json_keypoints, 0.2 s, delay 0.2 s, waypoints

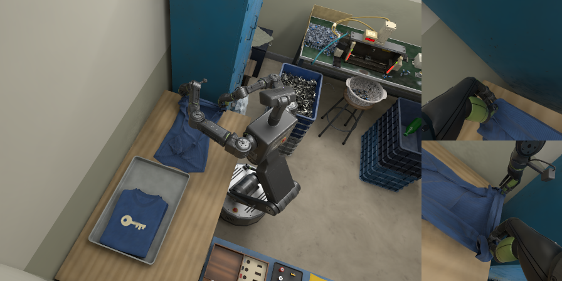R 434 -56 897, 0 0 -100, 93 37 0, 0, tips 15 48 120, 20 58 125, 3 59 126, -13 52 122, -27 55 109. L 684 73 901, 1 0 -100, -100 8 -1, 0, tips 17 -42 123, 21 -58 126, 4 -55 125, -13 -50 122, -28 -52 109. Base. Camera -356 1001 2490, 34 -42 -84, -68 -73 9
{"right": {"points": [434.2, -55.4, 1016.9, 425.0, -59.4, 896.9, 443.5, -52.0, 896.9], "thumb": [14.8, 48.4, 120.2], "index": [20.4, 58.0, 125.0], "middle": [3.3, 59.0, 125.6], "ring": [-12.5, 52.3, 121.6], "little": [-27.5, 54.5, 108.9]}, "left": {"points": [682.5, 72.7, 1020.6, 673.7, 73.6, 900.5, 693.6, 72.0, 900.7], "thumb": [16.7, -42.0, 122.7], "index": [20.9, -57.7, 125.8], "middle": [3.6, -55.4, 124.7], "ring": [-12.5, -50.2, 121.9], "little": [-27.5, -52.5, 109.0]}, "base": [0.0, 0.0, 0.000]}

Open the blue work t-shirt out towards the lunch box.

{"right": {"points": [436.7, -58.9, 1014.9, 427.5, -62.9, 894.9, 446.0, -55.5, 894.8], "thumb": [19.2, 67.7, 109.5], "index": [19.8, 41.5, 118.3], "middle": [4.6, 48.1, 120.6], "ring": [-12.5, 52.6, 121.6], "little": [-27.4, 55.0, 108.9]}, "left": {"points": [684.2, 70.9, 1018.7, 675.4, 71.7, 898.6, 695.4, 70.1, 898.8], "thumb": [19.5, -70.0, 108.0], "index": [19.6, -39.3, 117.8], "middle": [4.5, -47.5, 120.8], "ring": [-12.6, -51.0, 121.9], "little": [-27.4, -53.4, 109.0]}, "base": [-0.2, 0.5, 0.000]}
